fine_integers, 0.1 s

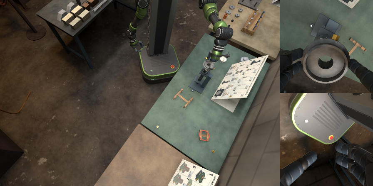R 100 -253 645, -4 54 -84, -72 57 40, 29, tips 0 -24 145, 12 23 147, -12 23 146. L 649 132 1050, 1 0 -100, 91 -41 1, 69, tips 0 43 145, 12 -44 146, -12 -43 146. Base. Camera 1198 -442 2042, -40 6 -92, 18 98 -2
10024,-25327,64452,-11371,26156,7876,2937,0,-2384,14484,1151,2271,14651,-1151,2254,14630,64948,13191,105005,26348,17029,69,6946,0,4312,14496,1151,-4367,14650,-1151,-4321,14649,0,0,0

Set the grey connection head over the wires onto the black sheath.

10027,-25338,64447,-11373,26164,7860,2889,0,-2388,14480,1151,2278,14647,-1151,2261,14625,64647,13788,104212,26224,17468,45,5474,0,2031,14109,1152,-2304,14363,-1151,-2372,14372,-7,14,1
